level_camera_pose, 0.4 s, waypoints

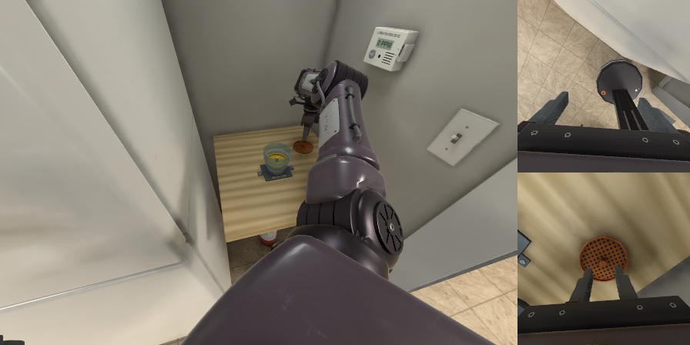R 225 455 714, 0 100 0, 41 0 91, 34. L -304 260 -48, 0 100 0, 72 0 70, 110. Base. Head -54 45. Camera 529, 0 70 71, 100 0 0
R556614428500600500541500591034 L424565238500600500572500570110 B500500500 E500500

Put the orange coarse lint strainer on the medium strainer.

R556627428500600500541500591034
